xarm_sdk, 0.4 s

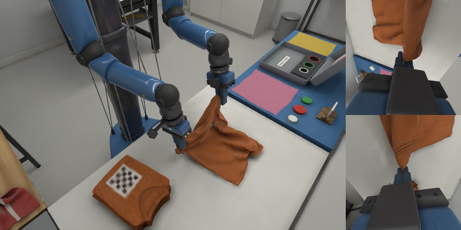R 487 -143 98, 25 4 -97, 97 7 25, 4. L 487 98 155, 32 -6 -95, -95 -1 -32, 7. Base. Camera 761 -463 738, -47 47 -75, 72 70 0
right.set_servo_cartesian([487.3, -142.7, 97.5, 165.5, -1.4, 94.3])
right.set_gripper_position(40)
left.set_servo_cartesian([486.7, 97.9, 155.3, -161.5, -3.3, -90.6])
left.set_gripper_position(60)
base.move(0.0, 0.0, 0.0)

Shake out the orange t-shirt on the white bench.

right.set_servo_cartesian([453.7, -145.9, 67.4, 167.9, -0.7, 96.1])
right.set_gripper_position(21)
left.set_servo_cartesian([437.5, 92.0, 110.3, -164.8, -2.6, -90.8])
left.set_gripper_position(50)
base.move(0.0, 0.1, 0.0)
